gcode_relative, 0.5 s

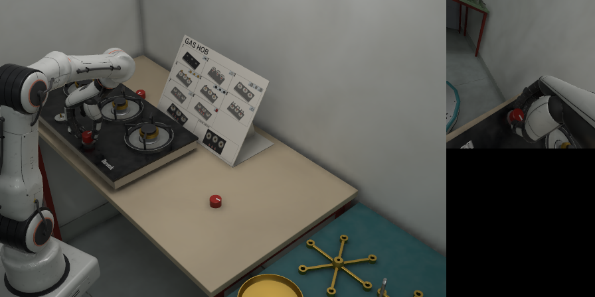R 501 179 96, 0 -2 -100, -17 99 -2, 26, tips 22 42 176, 34 89 178, 9 89 178, -14 61 79, -31 59 72. Base. Camera -591 -940 1187, 69 39 -61, 49 -87 0

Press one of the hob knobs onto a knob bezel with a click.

G91 G1 X-0.4 Y-0.1 Z-12.3 A0.0 B0.0 C0.0 S10.6
